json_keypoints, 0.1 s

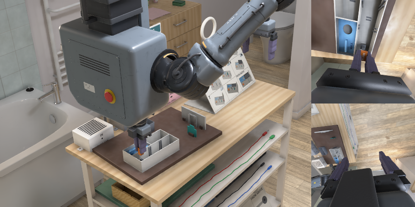R 485 -207 529, 0 0 -100, 0 -100 0, 94. L 201 144 114, 0 0 -100, -8 -100 0, 16. Base. Camera -851 -981 1203, 62 61 -50, 67 -74 -6
{"right": {"points": [485.2, -207.3, 648.7, 485.2, -150.4, 528.6, 485.1, -264.4, 528.7]}, "left": {"points": [201.0, 144.3, 233.9, 199.8, 126.2, 113.9, 202.6, 162.5, 113.9]}, "base": [0.0, 0.0, 0.000]}

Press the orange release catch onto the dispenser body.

{"left": {"points": [201.9, 143.8, 220.9, 201.3, 134.0, 100.9, 202.8, 153.9, 100.9]}, "base": [0.0, 0.1, 0.000]}
